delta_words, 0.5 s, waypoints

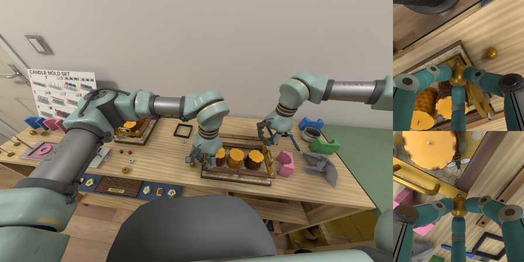R 305 429 368, 0 100 0, 15 0 99, 17, tips 0 -16 146, 15 9 146, -14 8 146. L 34 429 270, 0 100 0, -99 0 12, 18, tips 0 16 147, 15 -9 147, -14 -9 146. Base. Head -4 45. Camera 547, 0 71 70, 100 0 0

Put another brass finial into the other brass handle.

R right 2 down 19 away 1 tipaway 0 close 15t500508496i490494494m509496496 L right 1 down 19 close 15t501490495i488509493m508506496 B500500500
